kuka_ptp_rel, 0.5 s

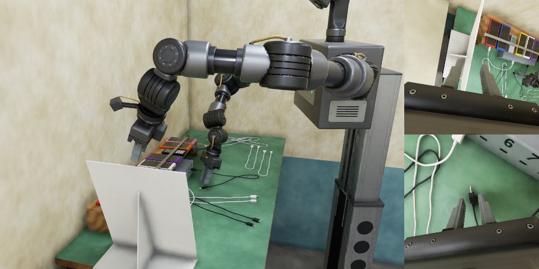R joints 71 21 -115 92 -43 -30 126, 511 -126 42, 27 14 -95, 46 -89 0, 26. L joints 107 49 -106 65 -65 25 101, 673 432 402, 34 -35 -87, -24 -93 27, 35. Torso joints 921. Base. Camera 485 1240 732, 3 -94 -33, -100 -3 0

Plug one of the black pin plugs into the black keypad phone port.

R: PTP_REL {A1 -2.93, A2 -1.29, A3 0.45, A4 -4.30, A5 1.17, A6 -0.21, A7 0.73}
L: PTP_REL {A1 0.01, A2 0.05, A3 0.04, A4 0.15, A5 0.00, A6 -0.08, A7 0.08}
